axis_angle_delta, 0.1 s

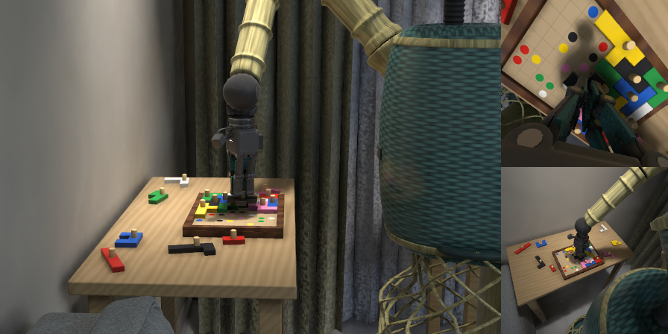R 517 -48 77, 0 0 -100, 45 -90 0, 6. Camera 407 1597 502, 5 -97 -22, -100 -5 0

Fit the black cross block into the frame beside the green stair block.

position: 0.0 0.1 -1.0; rotation: 0.03 0.02 1.00 0.5; gripper: 0.0
